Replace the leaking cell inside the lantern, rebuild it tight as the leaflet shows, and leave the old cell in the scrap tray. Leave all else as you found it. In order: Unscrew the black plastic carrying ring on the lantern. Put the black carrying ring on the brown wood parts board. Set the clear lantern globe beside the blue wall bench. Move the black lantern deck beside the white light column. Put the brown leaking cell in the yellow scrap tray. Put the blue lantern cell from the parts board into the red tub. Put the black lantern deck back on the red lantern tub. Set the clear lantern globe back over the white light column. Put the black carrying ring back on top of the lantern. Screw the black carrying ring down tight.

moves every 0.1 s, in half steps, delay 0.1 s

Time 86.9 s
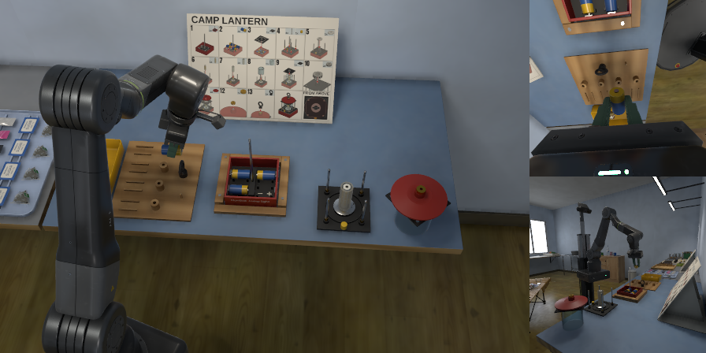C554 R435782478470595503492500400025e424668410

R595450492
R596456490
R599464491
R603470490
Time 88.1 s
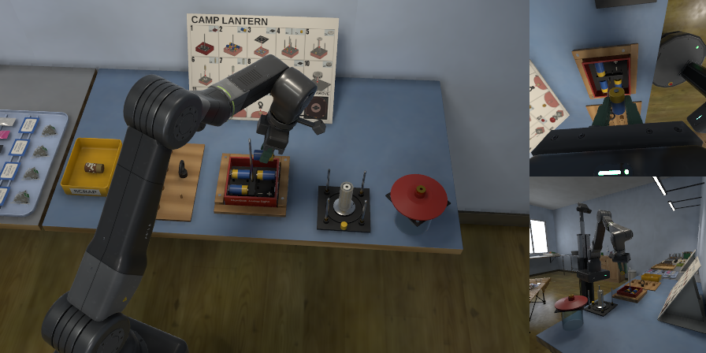C554 R492783474469595502493500400025e453681415

R498590499
R498566499
R498540499
hold
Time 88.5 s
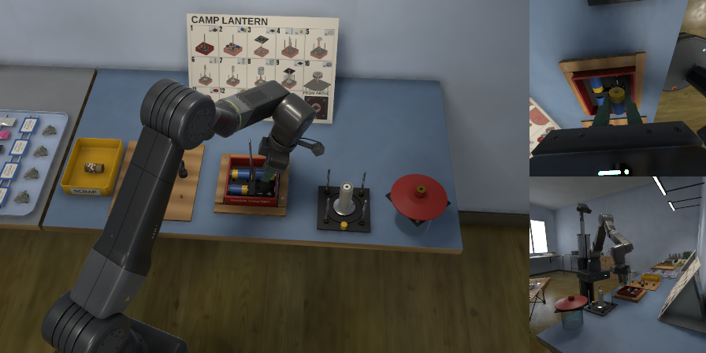C554 R492803474469595502492500400025e457689421

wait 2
R498498499
hold
R496500501
R496498501
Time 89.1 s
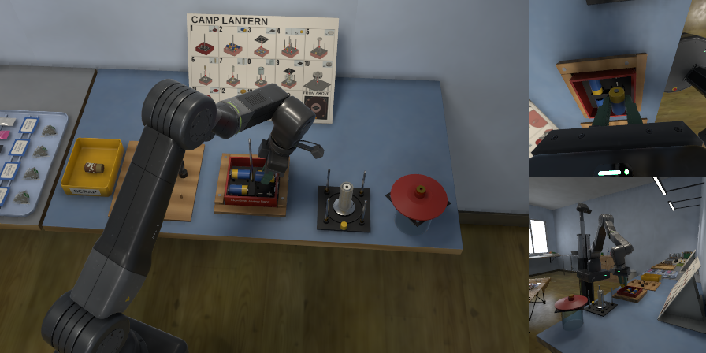C554 R492804474469595502492500400025e458690422

R496498499
hold
hold
R498518499
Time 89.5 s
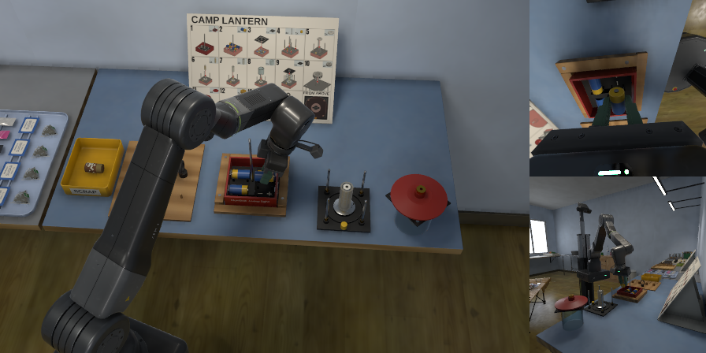C554 R491804474469595502492500400025e458690422

R496536499500498500500
R496542499500496500500
R496534501
R498528499
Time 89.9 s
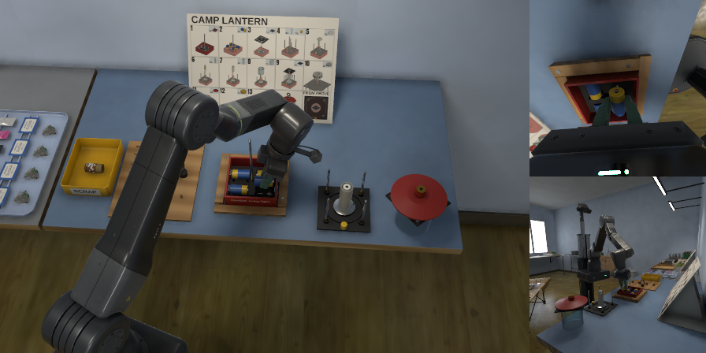C554 R491810474469595502494500400025e459693424

R498522499
R500522498
R500520498
R500520498
